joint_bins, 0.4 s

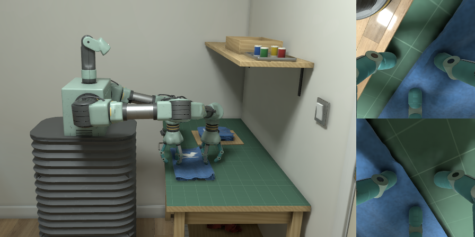R joints 94 6 -108 64 -104 92 -93, 577 -14 17, -3 0 -100, 52 -85 -2, 50, tips 0 -33 147, 28 17 147, -29 17 147. L joints 76 11 -82 109 -147 123 115, 407 -20 16, 4 0 -100, 47 88 2, 50, tips 0 33 146, 29 -17 146, -28 -17 146. Torso joints 254. Base. Camera 301 -1573 672, 7 96 -28, 100 -7 3

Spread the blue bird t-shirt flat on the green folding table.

129 130 128 135 125 125 135 64 128 131 128 124 126 128 130 127 128 129 127 128 123 131 128 124 69 128 126 128 126 129 128 129 129 128 128 128 128 128
